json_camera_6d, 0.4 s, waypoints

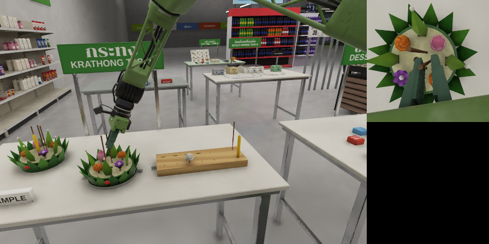R -288 99 826, -39 91 16, -41 -32 85, 13. Base. Camera 490, -3 -93 -36
{"arm": {"position": [-0.288, 0.099, 0.826], "rotation": [-0.826, -0.270, -0.495, -0.407, -0.321, 0.855], "gripper": 0.013}, "base": [0.000, 0.000, 0.000]}

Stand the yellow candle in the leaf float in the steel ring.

{"arm": {"position": [-0.265, 0.040, 0.810], "rotation": [-0.831, -0.274, -0.485, -0.394, -0.325, 0.860], "gripper": 0.013}, "base": [0.000, 0.000, 0.000]}
